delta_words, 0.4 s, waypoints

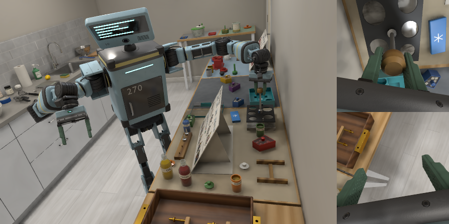R -451 482 845, 16 77 -62, -96 -1 -27, 90. L 407 633 1307, -1 100 3, -83 -3 55, 32. Base. Camera 1682, -8 45 89, 98 17 0

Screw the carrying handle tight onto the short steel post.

R near 1 L down 1 near 5 tipnear 1 cw 52 tipleft 2 close 3 B500500500
